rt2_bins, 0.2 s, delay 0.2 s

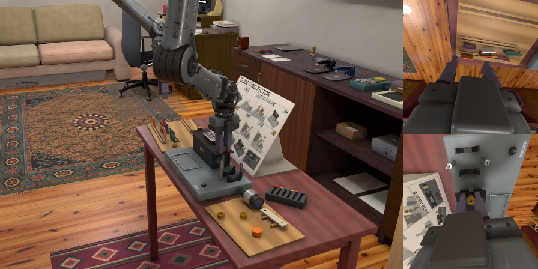R 226 -127 120, 0 0 -100, -100 6 0, 20. L 268 399 171, 0 0 -100, -27 -96 0, 59. Base. Camera -540 -1175 718, 50 77 -39, 84 -54 1

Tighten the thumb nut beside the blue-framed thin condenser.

0 128 128 128 128 128 47 254 128 128 128 128 128 128 94 128 128 128
